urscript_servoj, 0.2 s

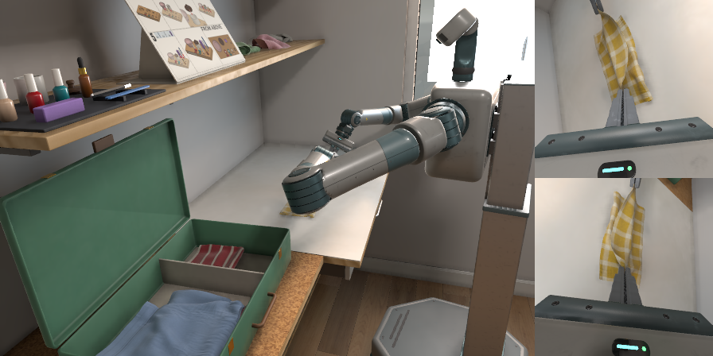R joints 58 47 -68 119 -111 59 -42, 579 -94 81, 27 57 -77, 89 17 43, 2. L joints 71 60 -90 135 46 -54 169, 530 162 80, 46 -44 -78, -86 -1 -50, 2. Torso joints 685. Base. Camera -126 1422 738, 51 -77 -38, -85 -52 -7
servoj([1.0129, 0.8289, -1.1788, 2.0794, -1.9309, 1.0280, -0.7265]) # right
rq_move(251) # right
servoj([1.2379, 1.0400, -1.5729, 2.3642, 0.8033, -0.9388, 2.9527]) # left
rq_move(251) # left
set_torso([0.685])
set_base([0.000, 0.000, 0.0000])

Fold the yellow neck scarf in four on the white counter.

servoj([0.9188, 0.8655, -1.1853, 2.1411, -2.0930, 0.9343, -0.7065]) # right
rq_move(252) # right
servoj([1.0646, 1.0387, -1.5101, 2.4152, 0.5605, -0.9821, 3.0058]) # left
rq_move(255) # left
set_base([0.000, 0.000, 0.0002])
